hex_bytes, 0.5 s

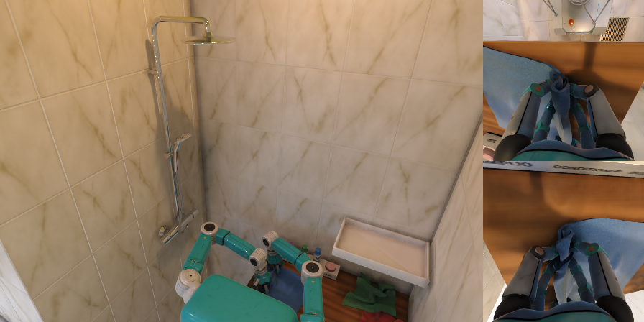R 185 1335 1156, 17 98 -9, 28 -14 -95, 10, tips 0 -11 123, 18 0 124, 0 13 122, -19 0 122. L 117 1335 1029, 19 98 -10, -94 16 -29, 13, tips 0 13 123, 16 0 124, 0 -14 124, -15 0 123. Base. Camera 1357, 0 49 87, 100 0 0

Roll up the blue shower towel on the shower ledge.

82780970FA8F55F7F9FFF8008008008008008008008008008008008008288097455CA5AA804FFF800800800800800800800800800800800800800800800
